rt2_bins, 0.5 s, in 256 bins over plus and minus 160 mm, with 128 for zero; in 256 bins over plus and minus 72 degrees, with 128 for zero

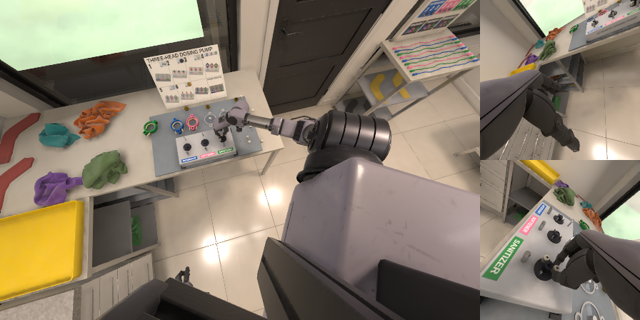R 423 -425 895, 3 3 -100, 91 41 4, 2, tips 14 34 124, 21 57 126, 5 44 64, -12 42 57, -28 40 52. L 250 240 1022, 0 0 -100, -94 34 0, 96, tips 15 12 123, 26 -105 124, 5 -106 125, -16 -106 122, -40 -102 103. Base. Camera 177 -49 1732, 10 -30 -95, -94 -33 0

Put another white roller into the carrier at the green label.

0 128 128 124 128 128 128 240 127 123 129 129 134 129 128 128 128 128 128 128 128 128 128 128 128 128 128 128 128 0 128 128 128 128 128 128 128 128 128 128 128 128 128 128 128 128 128 128
